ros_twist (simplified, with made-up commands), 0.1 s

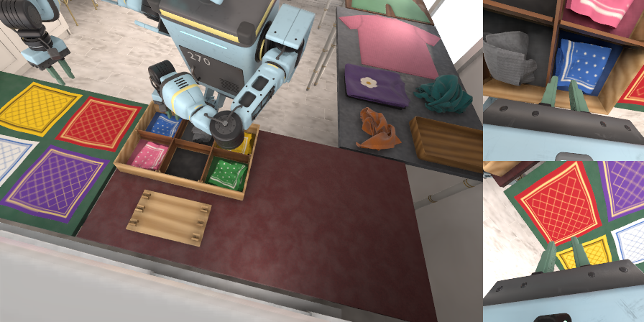R 403 -427 224, 0 0 -100, 100 0 0, 30. L 272 -92 86, 0 -1 -100, 22 -98 1, 23. Base. Camera 738 378 793, -49 -15 -86, -43 90 9

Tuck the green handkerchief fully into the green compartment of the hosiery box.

right_twist: {linear: {x: 0.000, y: 0.000, z: 0.000}, angular: {x: 0.00, y: 0.00, z: 0.00}}
right_gripper: {position: 0.030}
left_twist: {linear: {x: 0.002, y: -0.002, z: 0.055}, angular: {x: 0.00, y: 0.00, z: 0.00}}
left_gripper: {position: 0.023}
cmd_vel: {linear: {x: 0.000, y: 0.000}, angular: {z: 0.00}}
